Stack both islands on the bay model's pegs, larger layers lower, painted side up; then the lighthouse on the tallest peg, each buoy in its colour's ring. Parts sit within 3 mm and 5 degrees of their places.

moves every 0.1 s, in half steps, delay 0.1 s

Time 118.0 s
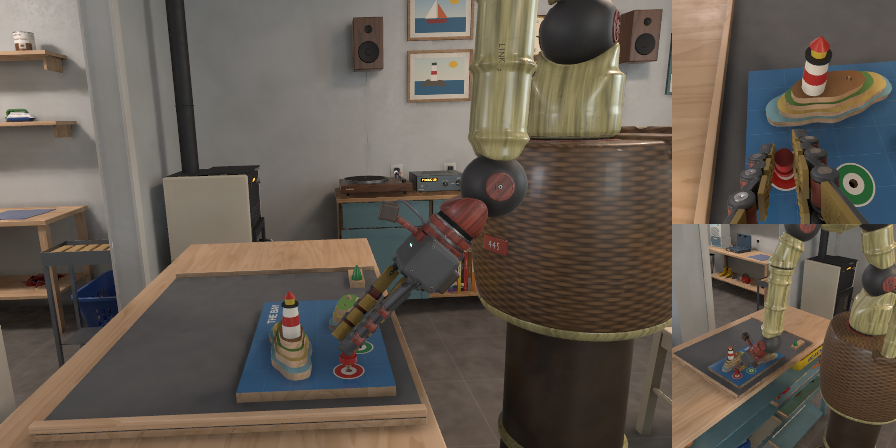C512 R502573400433574501502500600016e563419417

R502504502
R502504502
R502506502
R502506502
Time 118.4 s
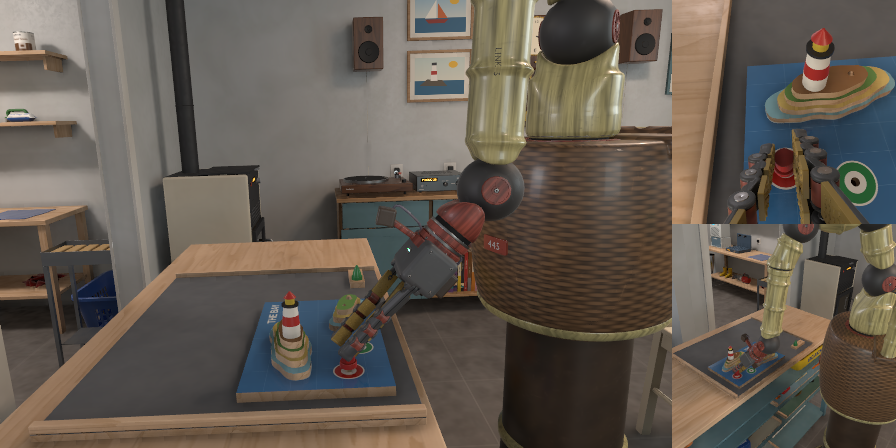C512 R502575400434575502502499600016e563420416

R502506502
R502504502
R502502502
R502500502
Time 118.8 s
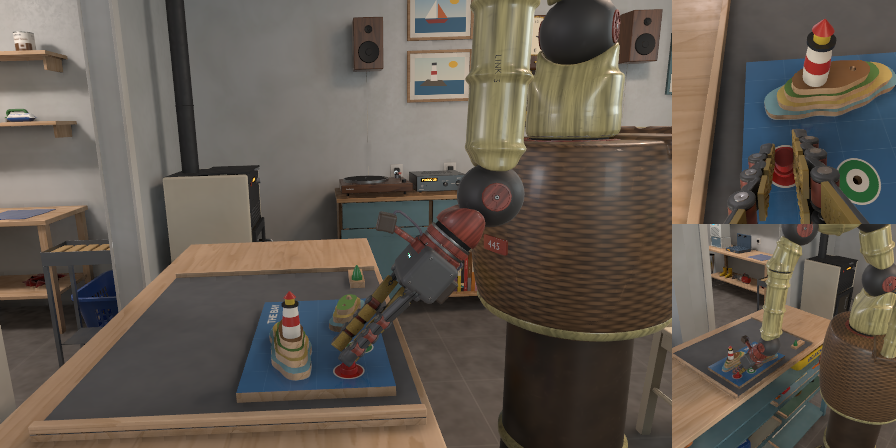C512 R502576400434575502502499600016e562422416

hold
hold
R500498502500500500500
hold
hold
hold
R502498502500500500529
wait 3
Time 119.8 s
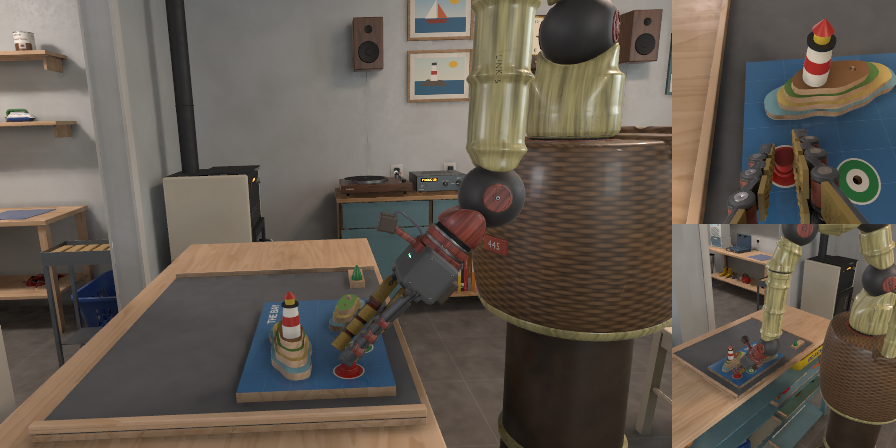C512 R502576400433575502502499600016e562422415

hold
hold
hold
hold
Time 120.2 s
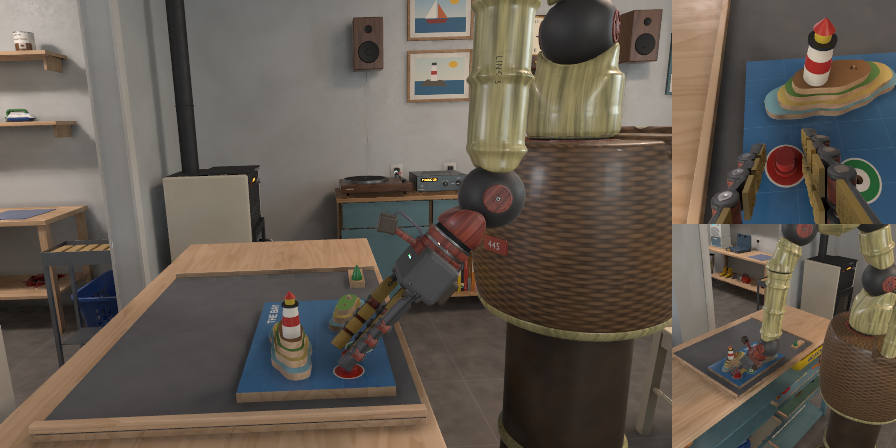C512 R502576400434575502502499600038e562422415

R502494502
R508480503498500500500
R513464510
R516460547499504494500
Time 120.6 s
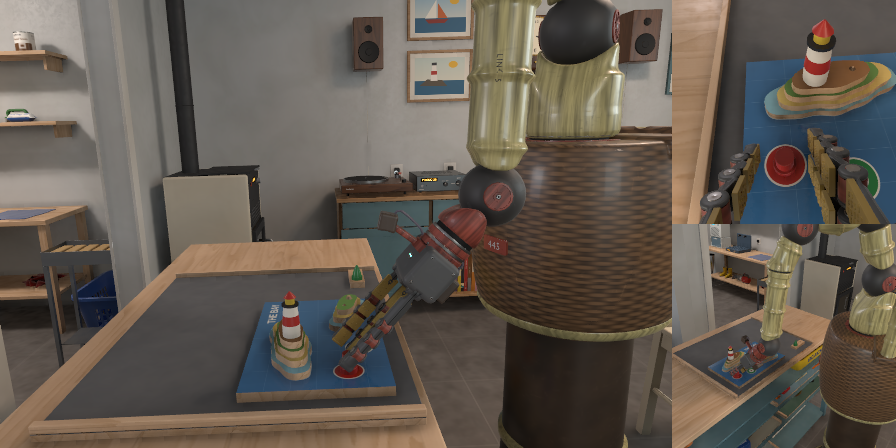C512 R503575400434575501502499600046e563421416

R516468591500510488500
R510482620498514484500
R505492628499518480500
R505498630499520478500
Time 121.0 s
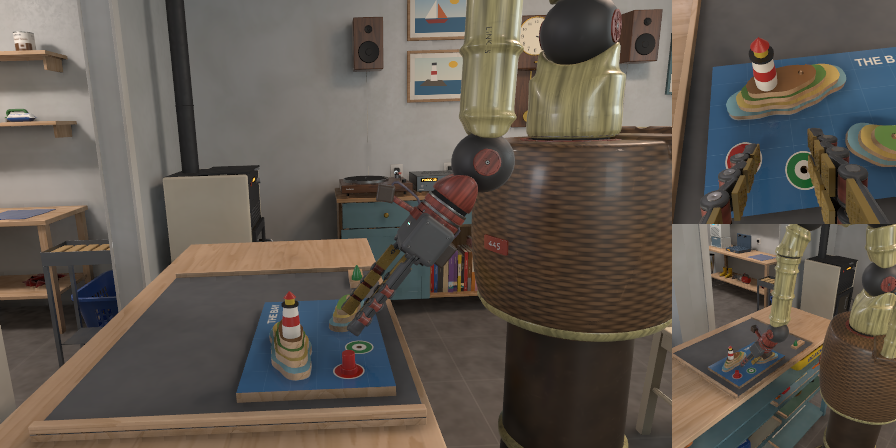C512 R506569416440580504507500600046e562411427

R505498626497522475500
R507498626496524473500
R505496626495524475500
R507498628495524475500
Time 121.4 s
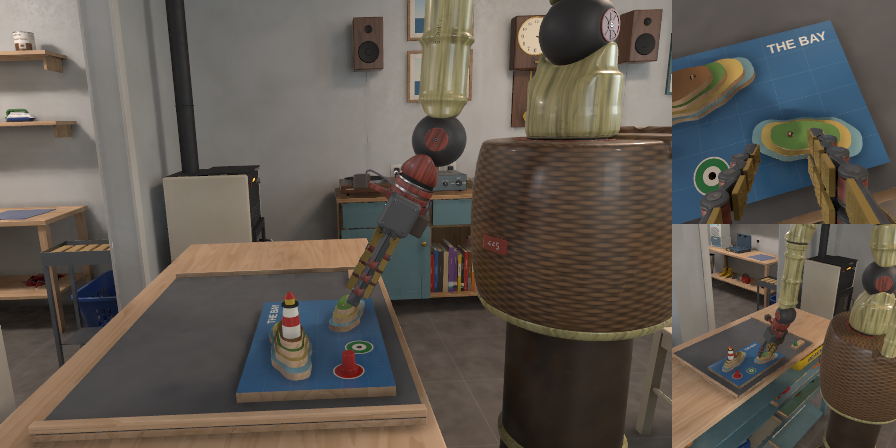C512 R507569443457590509523501597046e556404446

R507500628493524475500
R505500628493522475500
R505498628493520477500
R503498626492520481500
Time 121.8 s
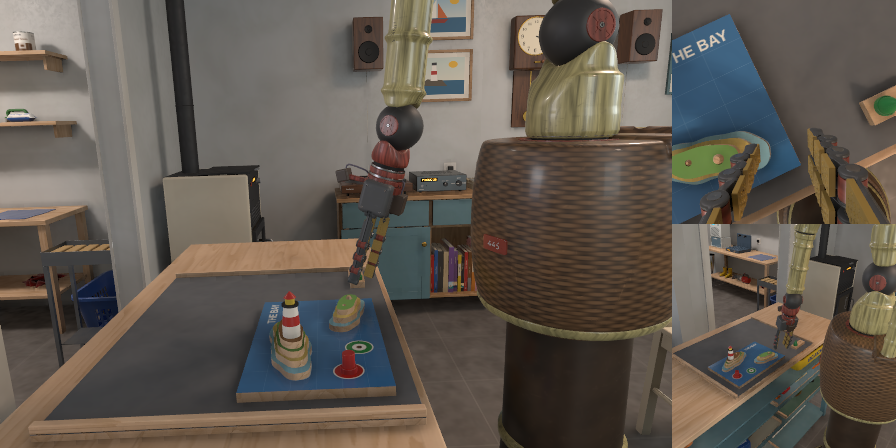C512 R509569470476597510539501592046e548400466

R504500618492518483500
R506500594496512487500
R504500563499508492500
R504500531
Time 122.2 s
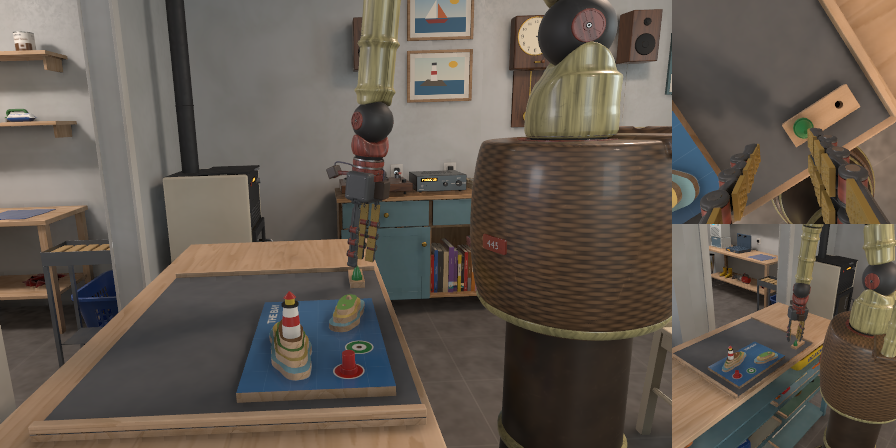C512 R510569494489599505550501587046e538398487

hold
R504498499502500500500
hold
hold
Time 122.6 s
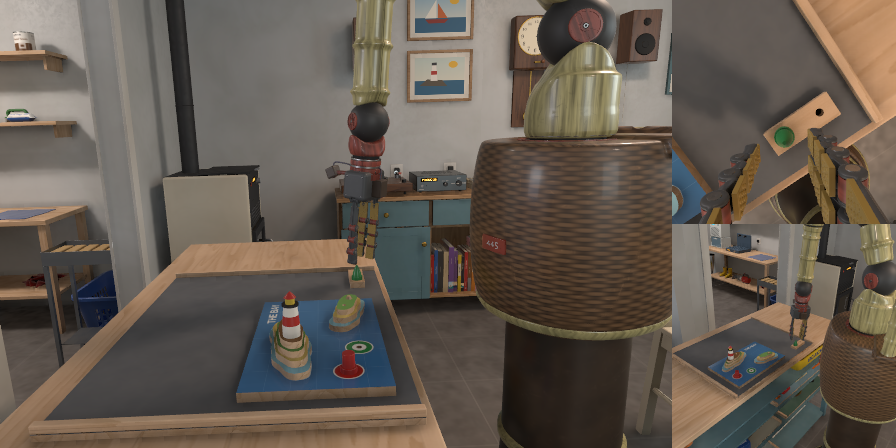C512 R510569498491599505551500586046e535397491

R498514502
R497528504
R500538502
R500538502
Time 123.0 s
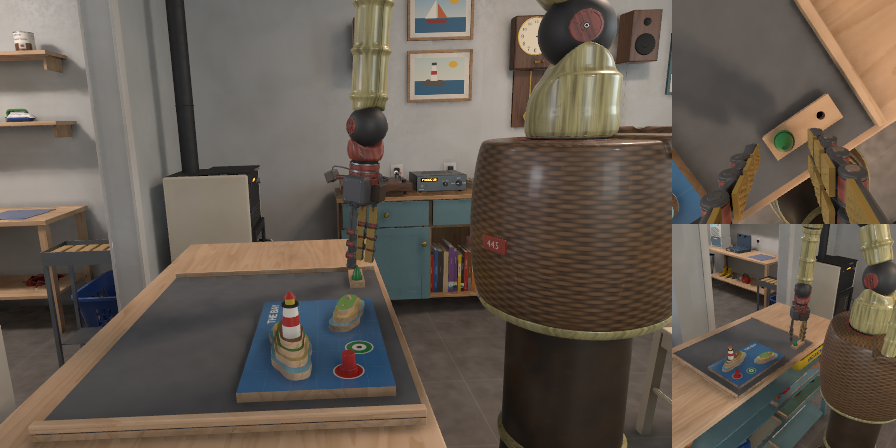C512 R509573499491599505551500586046e534401491

R500528500
R500516500
hold
R504500499
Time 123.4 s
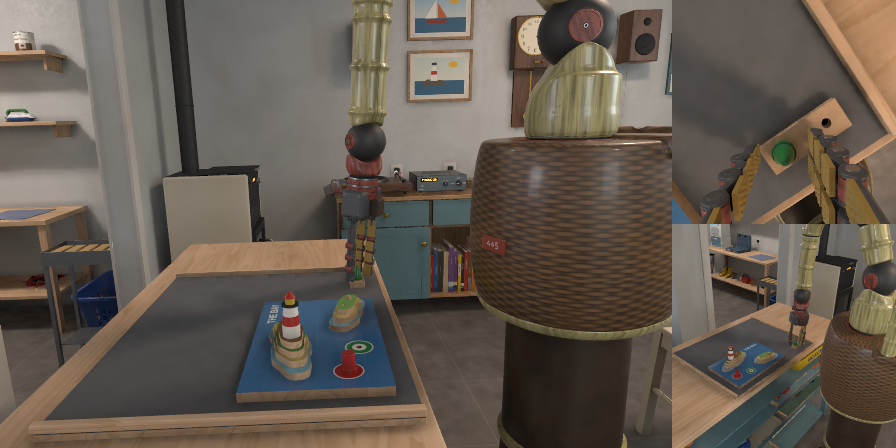C512 R508580499491599505551500586046e533407492

hold
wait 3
R504496499
hold
hold
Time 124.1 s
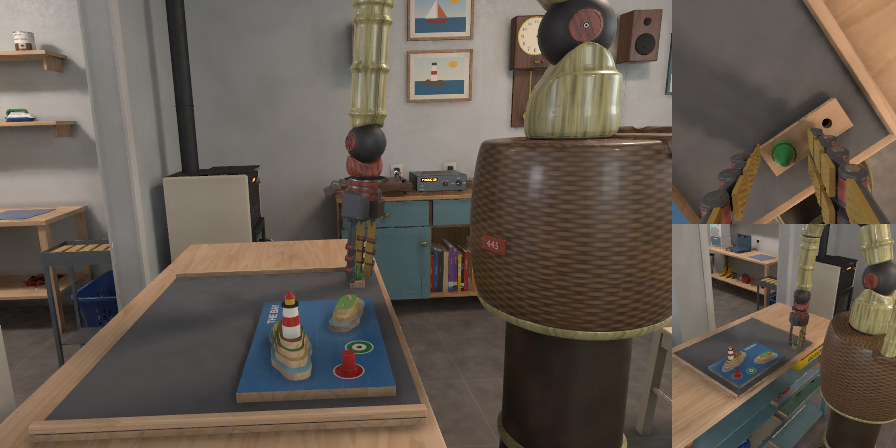C512 R509580499491599505551500586046e533408491

R504498499
hold
R504498499500500500466
hold
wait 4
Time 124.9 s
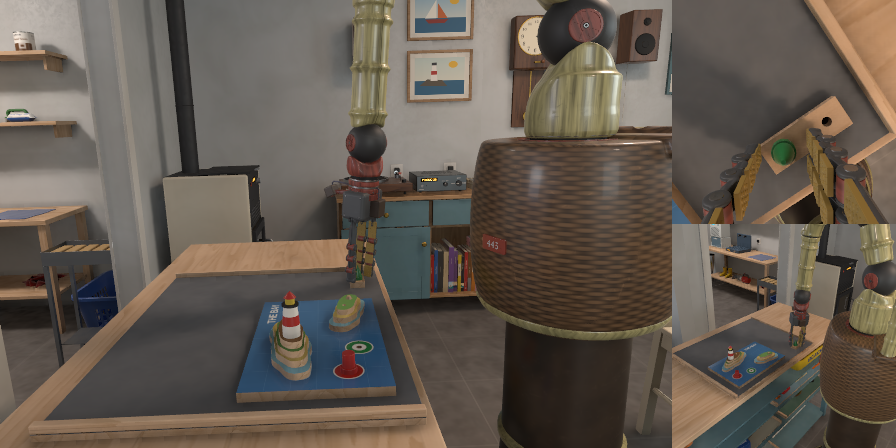C512 R509580499491599505551500586040e533408491

hold
hold
hold
hold
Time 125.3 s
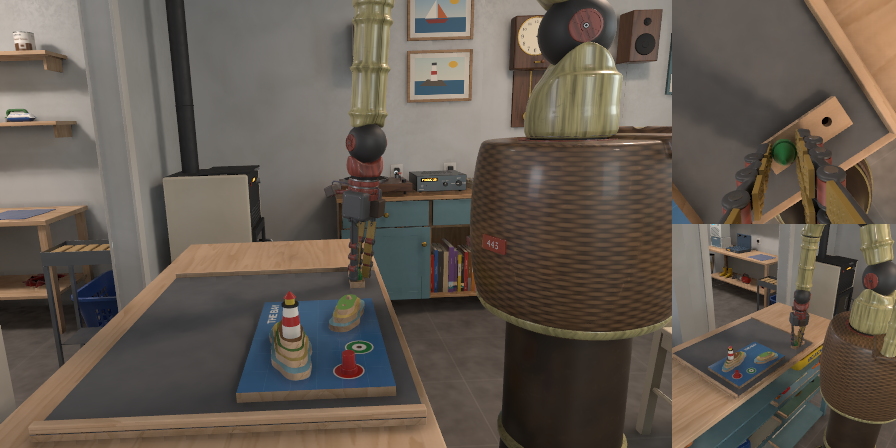C512 R509580499491599505551500586023e533408491

R502496498
R502490498
R502480498
R503460494
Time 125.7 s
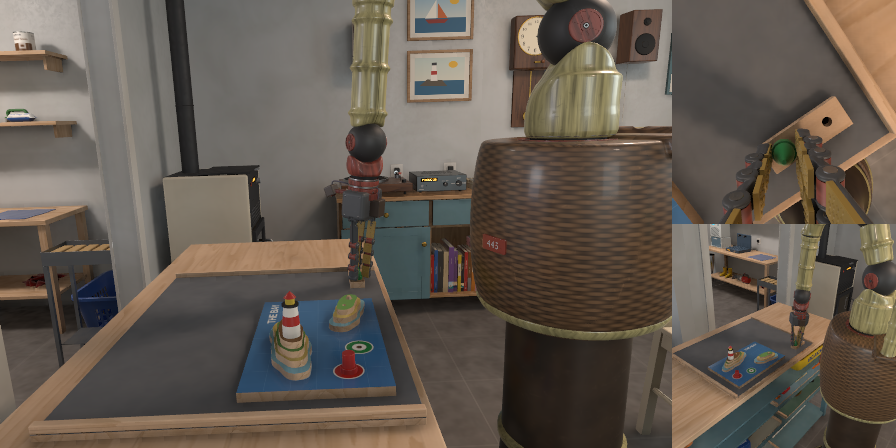C512 R509579499491599505551500586022e533407491

R505446480500498500500
R504444444500496500500
R503452406500496500500
R500466381500494500500
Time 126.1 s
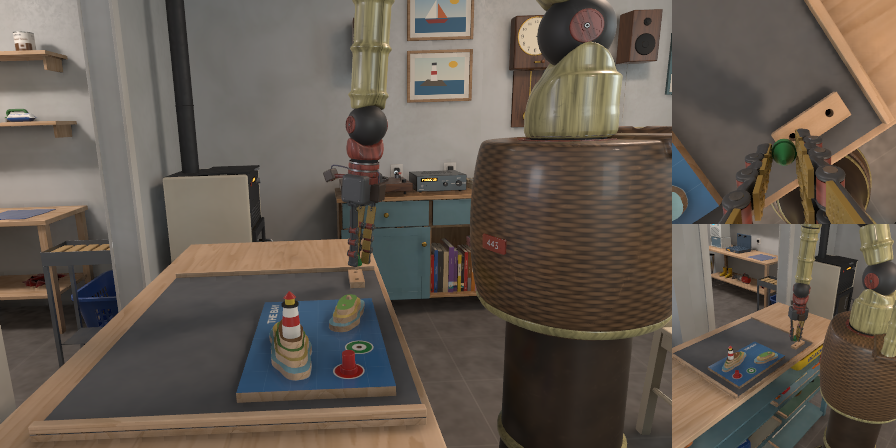C512 R509570494491599505550500587022e534398487

R501480373500492500500
R501490373498492500500
R501496373496492499500
R501498373496492499500
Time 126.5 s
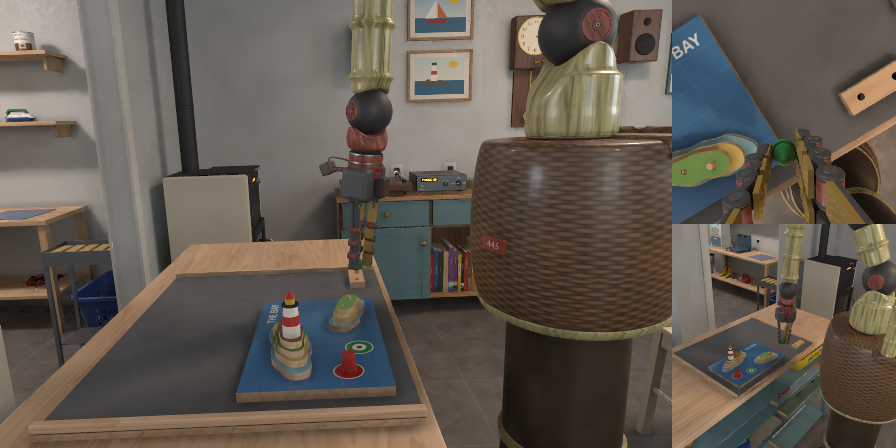C512 R507565468490599506546499589022e532392466

R499500375498492500500
R499502387498492500500
R499506401498494500500
R500510407496494499500
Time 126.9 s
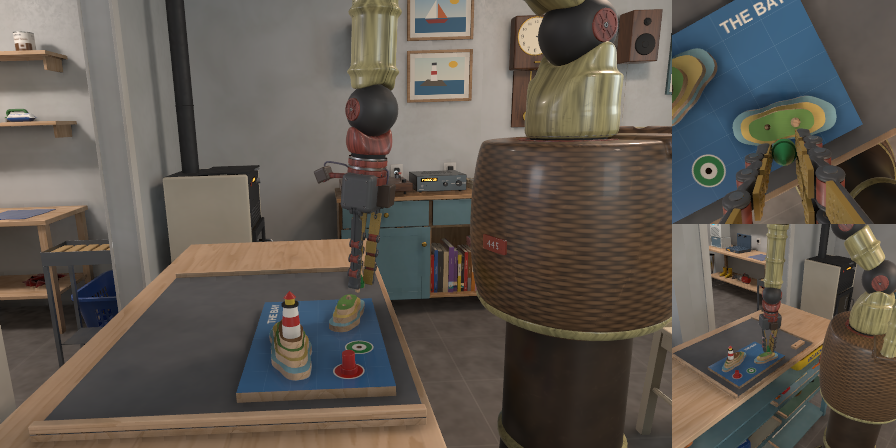C512 R507565442490599506541499591022e530392444

R501524403498494500500
R500536407498494500500
R500542437
R500534474
